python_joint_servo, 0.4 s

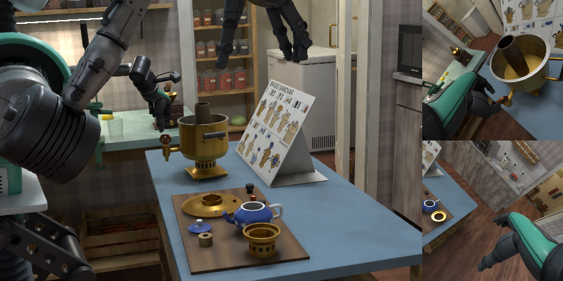R joints 0 82 57 106 89 -104 10, 366 -470 468, 1 0 -100, 100 1 1, 96, tips 15 -12 123, 21 106 124, 4 106 125, -13 107 122, -28 104 102. L joints 64 72 -62 117 43 -92 89, 487 362 182, 0 1 -100, -67 -74 -1, 14, tips 15 -26 125, 15 -68 125, 7 -43 74, -10 -40 66, -21 -39 60. Torso joints 263. Base. Camera -4 -1128 546, 39 88 -26, 91 -41 -5
right.servo_j([-0.005, 1.436, 0.991, 1.857, 1.547, -1.813, 0.174])
right.gripper.move(0.096)
right.move_thumb(0.015, -0.012, 0.123)
right.move_index(0.021, 0.106, 0.124)
right.move_middle(0.004, 0.106, 0.125)
right.move_ring(-0.013, 0.107, 0.122)
right.move_little(-0.028, 0.104, 0.102)
left.servo_j([1.111, 1.261, -1.084, 2.041, 0.748, -1.599, 1.550])
left.gripper.move(0.014)
left.move_thumb(0.015, -0.026, 0.125)
left.move_index(0.015, -0.068, 0.125)
left.move_middle(0.007, -0.043, 0.074)
left.move_ring(-0.010, -0.040, 0.066)
left.move_little(-0.021, -0.039, 0.060)
torso.move(0.263)
base.move(0.000, 0.000, 0.000)

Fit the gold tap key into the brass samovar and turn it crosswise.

left.servo_j([1.096, 1.242, -1.101, 2.049, 0.685, -1.618, 1.600])
left.gripper.move(0.007)
left.move_thumb(0.015, -0.033, 0.123)
left.move_index(0.016, -0.062, 0.124)
left.move_middle(0.007, -0.043, 0.073)
left.move_ring(-0.010, -0.041, 0.065)
left.move_little(-0.021, -0.039, 0.059)
